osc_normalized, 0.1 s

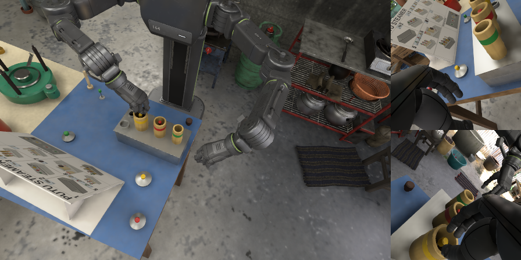R 532 44 186, 5 3 -100, 0 100 3, 17, tips 13 24 105, 20 53 105, 5 54 105, -8 35 52, -19 34 47. L 605 320 152, 0 0 -100, -42 91 0, 32, tips 13 -17 105, 20 -62 105, 5 -62 105, -8 -34 56, -18 -33 50. Base. Camera 929 285 805, -53 -5 -84, -30 94 14

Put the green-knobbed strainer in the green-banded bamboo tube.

[-0.055, -0.121, -0.013, 0.008, 0.011, 0.035, 0.51, 0.000, 0.000, 0.000, 0.000, 0.000, 0.000, 0.000, 0.000, 0.000, 0.000, 0.000, 0.007, 0.000, 0.000, 0.000, 0.000, 0.000, 0.000, 0.000, 0.000, 0.000, 0.20, 0.000, 0.000, 0.000, 0.000, 0.000, 0.000, 0.000, 0.000, 0.000, 0.000, 0.000, 0.000, 0.000, 0.000, 0.000, 0.000, 0.000, 0.000]
